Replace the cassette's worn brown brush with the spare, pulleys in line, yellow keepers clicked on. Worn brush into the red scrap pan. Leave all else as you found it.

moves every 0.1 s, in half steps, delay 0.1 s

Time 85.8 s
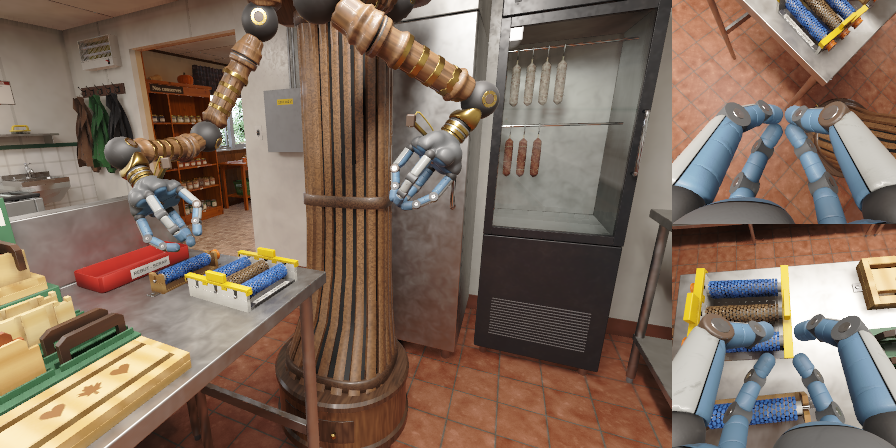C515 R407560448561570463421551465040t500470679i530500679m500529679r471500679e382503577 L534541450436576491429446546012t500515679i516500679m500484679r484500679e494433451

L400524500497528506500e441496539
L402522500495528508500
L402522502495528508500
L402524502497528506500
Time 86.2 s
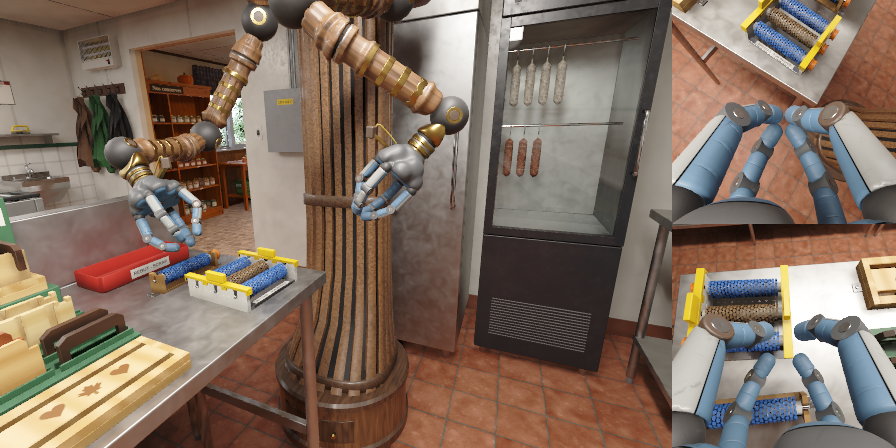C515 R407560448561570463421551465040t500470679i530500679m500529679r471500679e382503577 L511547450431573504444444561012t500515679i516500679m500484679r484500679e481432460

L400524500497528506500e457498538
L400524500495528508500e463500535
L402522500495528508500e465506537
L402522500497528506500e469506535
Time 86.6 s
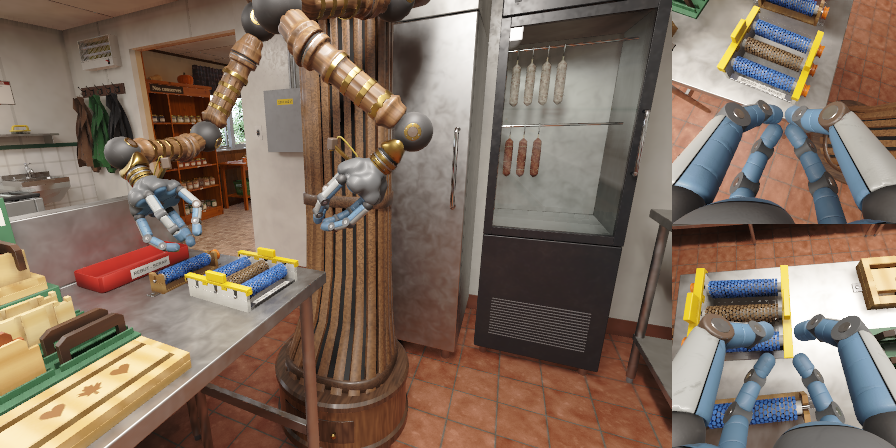C515 R407560448561570463421551465040t500470679i530500679m500529679r471500679e382503577 L489552450430569517462444573012t500515679i516500679m500484679r484500679e470433469

L400524500497528506500e473506532
L400524500495528506500e470524545
L404522500495528506500e470538553
L412520501497524506500e481534540
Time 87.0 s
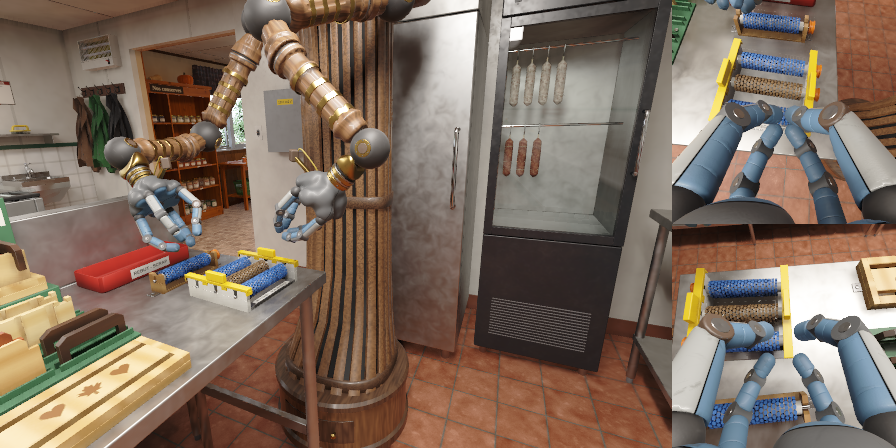C515 R407560448561570463421551465040t500470679i530500679m500529679r471500679e382503577 L466558450432567531482444581012t500515679i516500679m500484679r484500679e463435478

L424518500497520506500
L446514500497514506500
L468506501496508504500
L488502501
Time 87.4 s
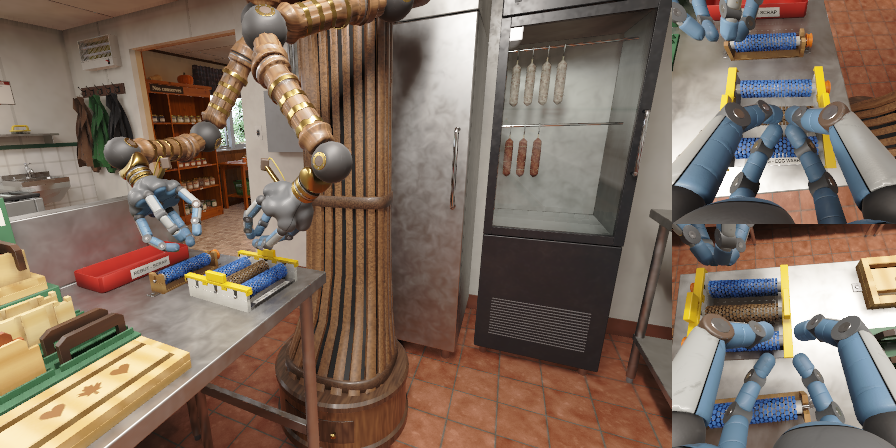C515 R407560448561570463421551465040t500470679i530500679m500529679r471500679e382503577 L450561451434564539497445584012t500515679i516500679m500484679r484500679e460441485

hold
L504498502500500500500
hold
hold
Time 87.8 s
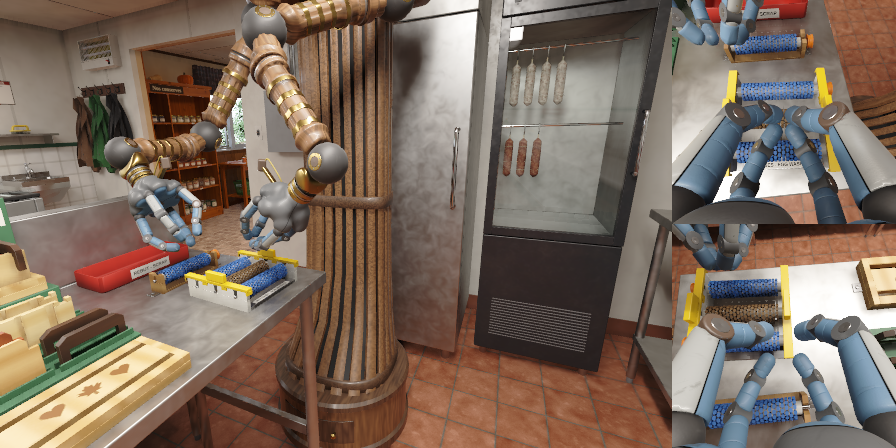C515 R407560448561570463421551465040t500470679i530500679m500529679r471500679e382503577 L449562451435565540497446584012t500515679i516500679m500484679r484500679e459441486

hold
R504498502
R506496501 L506498501
hold
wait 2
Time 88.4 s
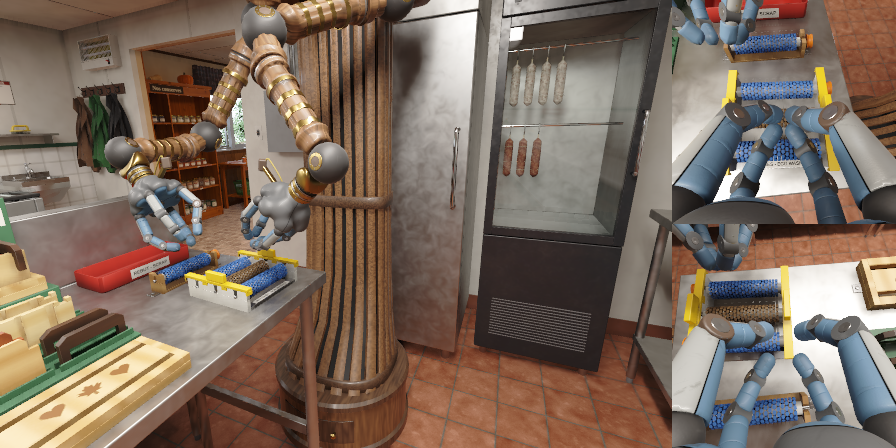C515 R407560448561570463421551465040t500470679i530500679m500529679r471500679e382504577 L450562451435565540497446584012t500515679i516500679m500484679r484500679e459441486

R512504495
R523512488500498500500e494492478
R540522477500496500500e495490464
R551530466498496500500e502490452
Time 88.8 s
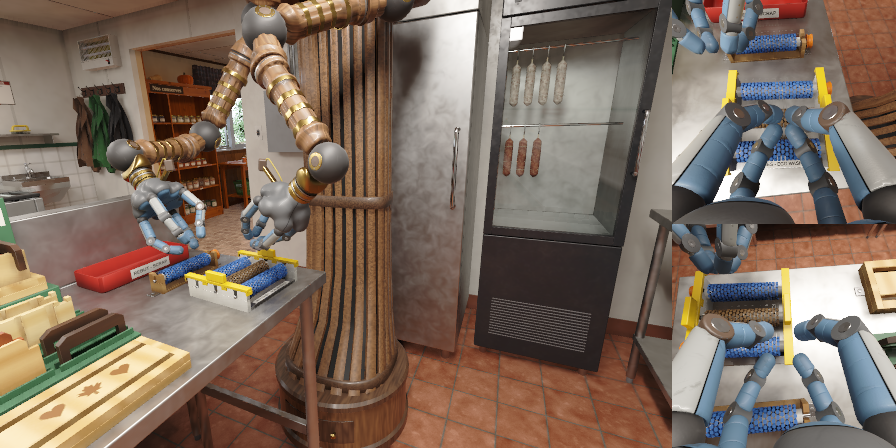C515 R410562447562570464422551465040t500470679i530500679m500529679r471500679e382503576 L450562451435565539497446584012t500515679i516500679m500484679r484500679e459441486

R559538463498496502500
R555542465500496502500 L504500500
R548544474 L502512500e505524508
R539544481 L500528498500498502500e509544515
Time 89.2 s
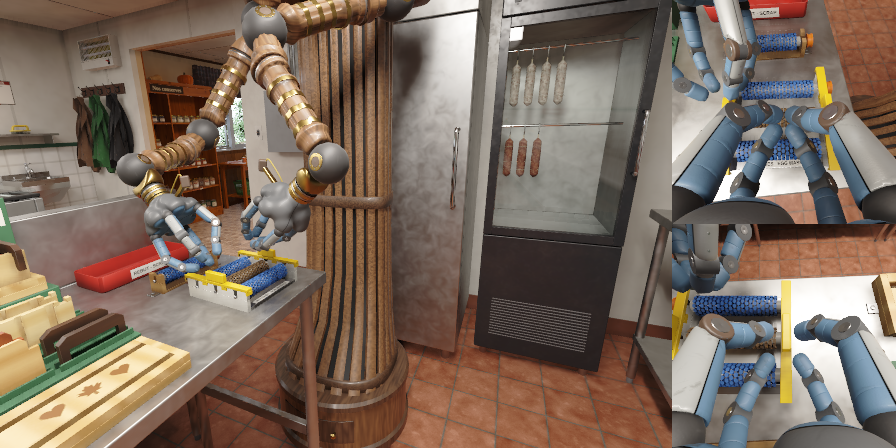C515 R422571438563570466423551461040t500470679i530500679m500529679r471500679e384502566 L450562450435565539497446584012t500515679i516500679m500484679r484500679e459441485

R527536490 L496548498500496502500
R516524495t500502500i498500500m500498500r502500500 L494562497500494502500e528560504
R508514499t500504500i496500500m500495500r504500500 L496562496498494500500e527566512
Rt500504500i495500500r504500500 L496552502498496500500e522560520
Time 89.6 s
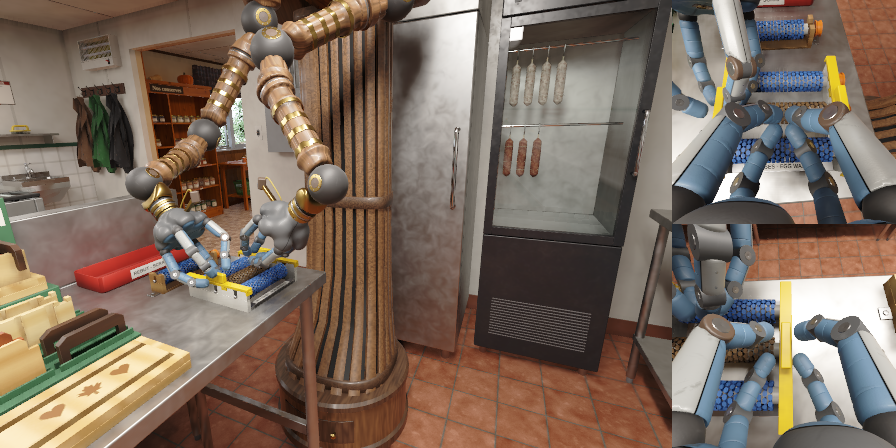C515 R427578436563570466423551462038t500471679i529500679m500529679r473499678e387502561 L448574449433564538495445584012t500515679i516500679m500484679r484500679e463452488

Rt500504500i495500500m500498500r503501501 L496540504e519544510
Rt500504500i495500500m500501500r503501501 L498532504
Rt500504500i495500500r503501501 L502522502
R504500500t500504500i500500499r504501500 Lm495494504r495495503
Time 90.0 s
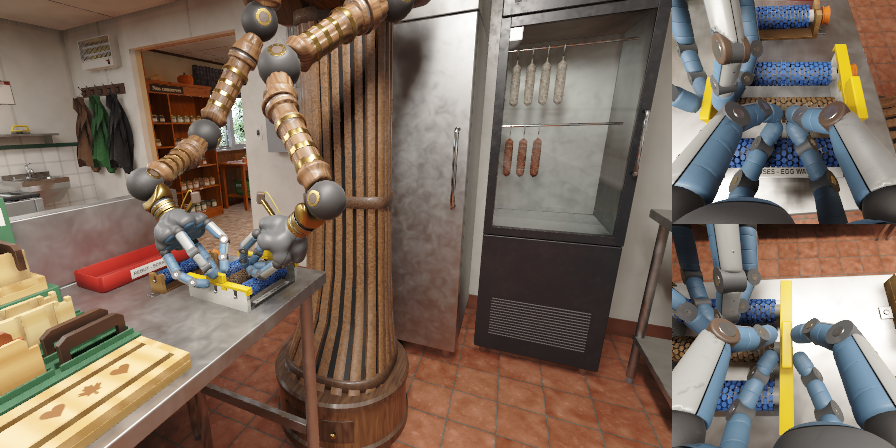C515 R427579436563570466423550462032t500477679i524500679m501528679r478500679e387502561 L447580450433564537495446584007t500517679i517501679m505490676r489506677e466461491

Rt500504500i500500499r505500500 Lm494492504r493494503
R504500500500500500500t500504500r505500500 Lm493491504r492493503
Rt500505500r500500499 Lm492489504r491493503
Rt500505500r499500499 Lt500499499m492488505r490491504
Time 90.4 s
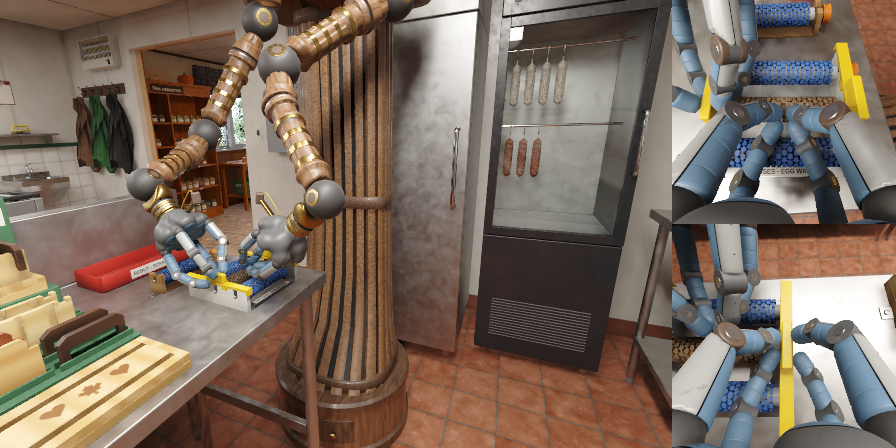C515 R427579436563570466423550462028t500481679i524501679m501528679r481500679e387502561 L447580450433565537494446584007t500517680i517502680m505490676r489507677e466461491

Rt500505500 Lm491487505r489490504
Rt500501499i498499499m499497498r502500499 Lm490486506r488489505
Rt500517489i474499485m499472485r526500485 Lm489485506r487489505
Rt500528479i459499470m499457470r541500469 Lm488484507r487488506
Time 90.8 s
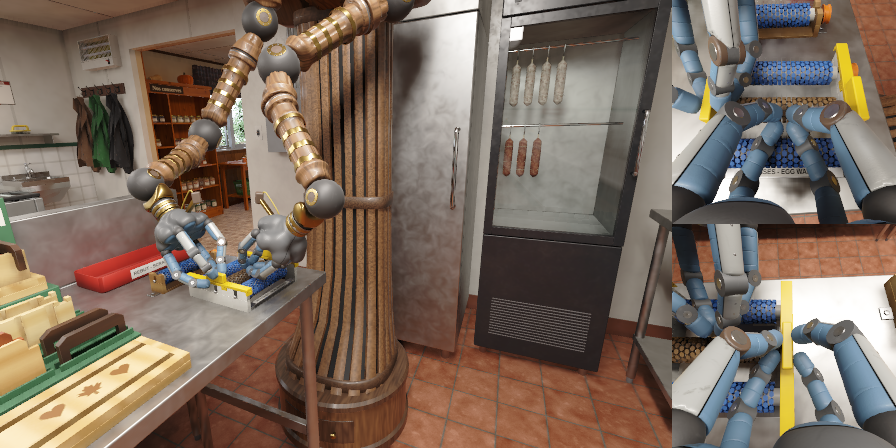C515 R427579436563570465423550462023t500485679i524501678m501527679r482499678e387502561 L446580450434565537494446584008t500517679i517501680m504490676r488506676e465460491

R502490500t500530477i457499466m498456467r537502470 L508520501m487483507r486487506
R498478500t500531475i454497462m492461469r539503465 L508524501m487482507r486486507
R498466500t500533471i454492459m490461467r542502459 L508526501m486481507r485485507
R500466498t500529476i460491467m490466474r538501466 L508528501m485480507r484484506
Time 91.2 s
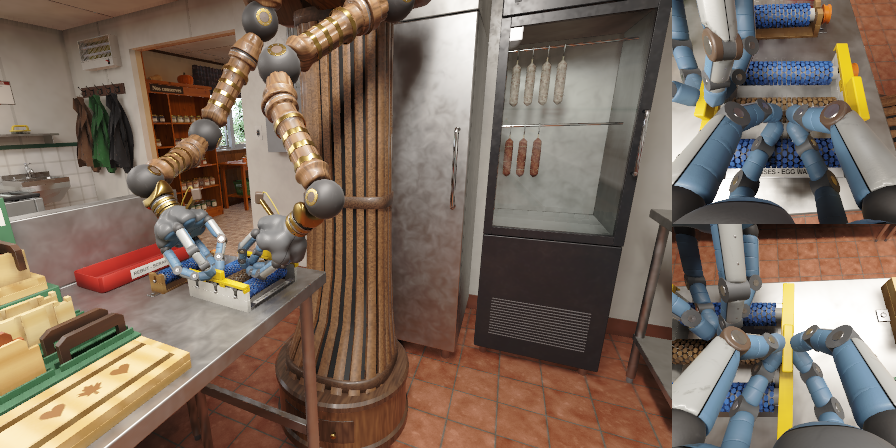C515 R427576436562570465422550462008t500489676i517506675m507516674r490498674e387502561 L446580450434565537494446584008t500517679i517501680m504489677r488506677e465460491

R492472479t500525481i466490474m489473481r533501473 L508526501m484479507r483483506
R480478455t501525482i466489475e476468452 L510524501m483478507
R470496434t501525481i466488475m488473482r533502472e480456425 L510520499m483477507r482482506
R466514425498500500500t501527479i463488472m488471480r536502469e495454412 L510518499m482477507r482481506
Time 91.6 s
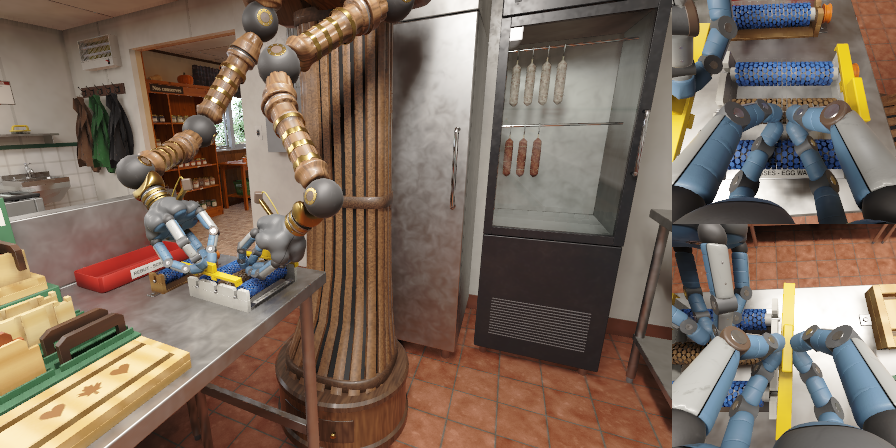C515 R424570430563570466423550462008t500489676i518506675m506516674r490498674e384499557 L446580450434565536494447584009t500517679i517501679m503489677r488505678e465461492

R477536442494500502500t501528478i464487472r536502468e512468429 L510518501m482476508r482480506
R487552465493502507500t501531474i459487466m487467475r540502462e522484454 Lm483475508r482480505
R495552486492502505500t501535470i455487460m487463470r544502455e522496474 Lt500499500m483475508r483479505
R498538496492500505500t501536468i454487458m487461468r546502452 Lm483475508r483479505
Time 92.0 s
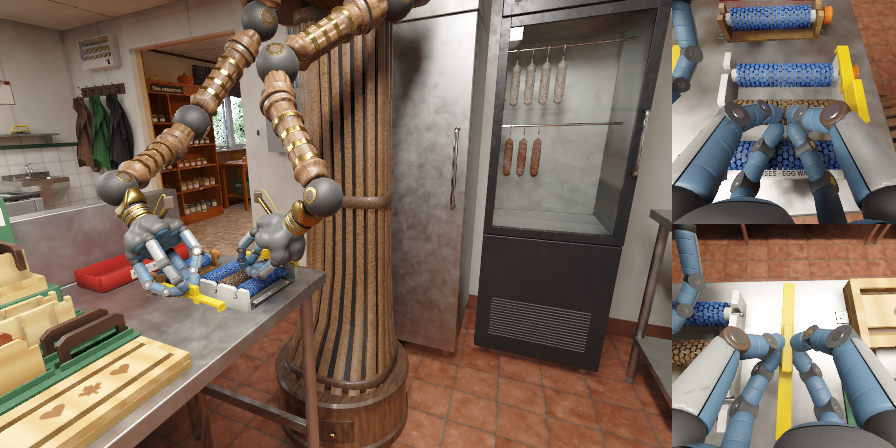C515 R419579418562570463422548460008t500489676i517506675m506516674r490497674e386491541 L446579450433565537494447584010t500516679i516500679m500487678r485503679e465460492

R500520500t501535469m487462468r546502451 Lr483479505
R502506500t502533472i456486461m486464472r544503454 Lm484476507
Rt502529477i461484469m485471479r540503462 Lr483480504
Rt502525481i467483475m483477485r536503468
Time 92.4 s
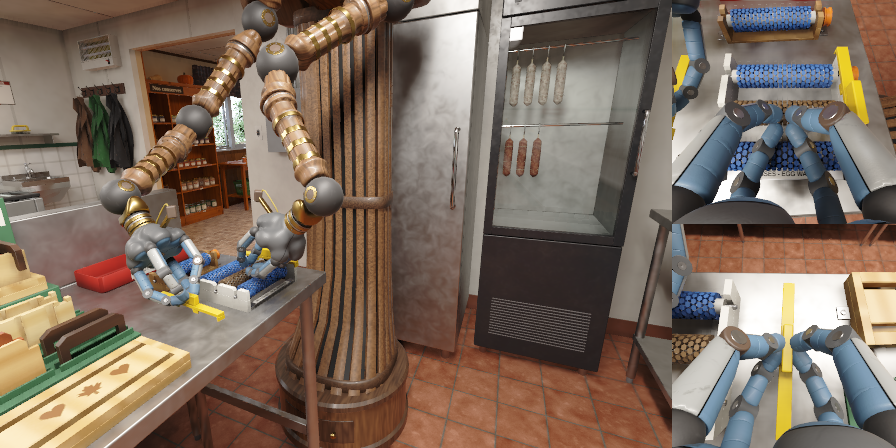C515 R418583418561569461421546458008t500489676i517506675m506516674r490497674e388492539 L446579450433565536494447584012t500516679i516500679m500485679r485501679e464460492

Rt502525481i467482475m483478485 Lr483479504
Rt502528478m482478486r537503467
Rt502529477i467481475m482479486
R502500498t502529477r537503466
Rt502528478i467480475m481480487 Lr483479504
